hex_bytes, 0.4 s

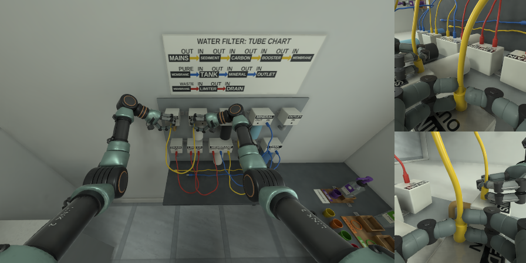R -25 434 549, -89 43 15, -44 -89 -6, 6, tips 0 -12 130, 12 10 130, -12 11 131. L -131 436 549, 73 66 18, -68 73 8, 6, tips 0 13 130, 12 -10 130, -12 -11 131. Base. Head 0 41. Camera 862, 0 65 76, 100 0 0

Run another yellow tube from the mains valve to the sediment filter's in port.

7D77FD80E7FE7FB7F7FFF8008008008008008008008008007DF7FC80480180F802FFF800800800800800800800800800800800800800800
